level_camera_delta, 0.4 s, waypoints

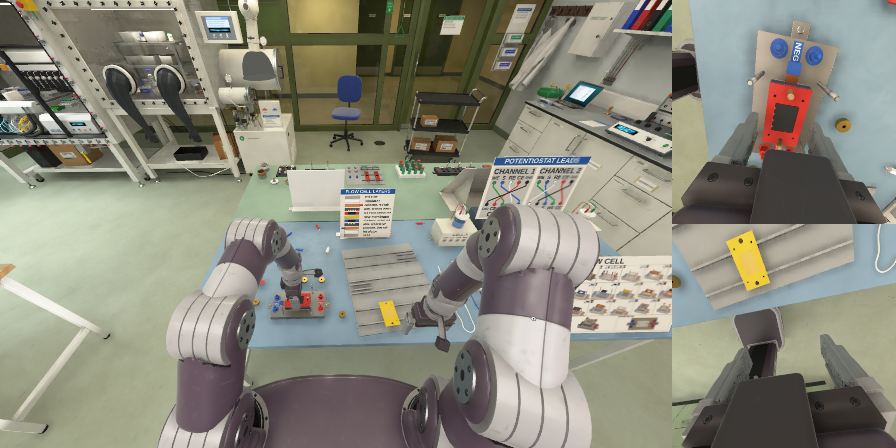R 258 682 266, 0 100 1, 100 0 1, 94. L -148 792 429, 0 100 0, -2 0 100, 68. Base. Camera 868, 0 69 72, 100 0 0

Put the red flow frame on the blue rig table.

R500500500 L500518500500500500500 B500500500
